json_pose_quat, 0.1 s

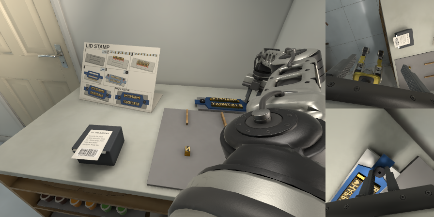R 88 -798 907, 0 0 -100, -98 17 0, 25. L 402 -42 1276, 0 0 -100, 0 -100 0, 110. Base. Head -55 35. Camera 91 -72 1280, 47 -67 -58, -82 -58 0
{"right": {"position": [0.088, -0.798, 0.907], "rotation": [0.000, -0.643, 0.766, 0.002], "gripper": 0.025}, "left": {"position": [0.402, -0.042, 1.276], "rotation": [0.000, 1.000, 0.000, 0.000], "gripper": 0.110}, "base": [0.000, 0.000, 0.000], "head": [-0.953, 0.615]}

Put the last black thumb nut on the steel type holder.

{"right": {"position": [0.088, -0.797, 0.901], "gripper": 0.013}}
